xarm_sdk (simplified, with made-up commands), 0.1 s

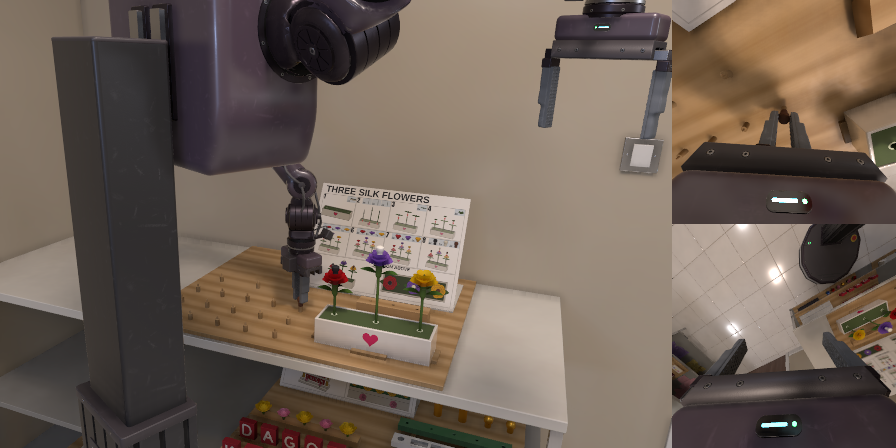R 290 -439 558, 0 0 -100, 0 100 0, 110. L 422 245 55, 0 0 -100, -8 -100 0, 16. Base. Camera -395 -692 622, 68 68 -29, 71 -70 3
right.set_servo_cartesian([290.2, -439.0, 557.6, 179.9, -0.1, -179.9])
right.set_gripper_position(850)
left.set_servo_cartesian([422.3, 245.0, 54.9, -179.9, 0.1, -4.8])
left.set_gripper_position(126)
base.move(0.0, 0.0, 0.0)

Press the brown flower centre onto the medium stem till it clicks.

right.set_servo_cartesian([290.4, -438.9, 557.7, 180.0, -0.1, -179.9])
left.set_servo_cartesian([422.4, 244.9, 55.0, -179.9, 0.1, -4.8])
left.set_gripper_position(2)
base.move(0.0, 0.1, 0.0)
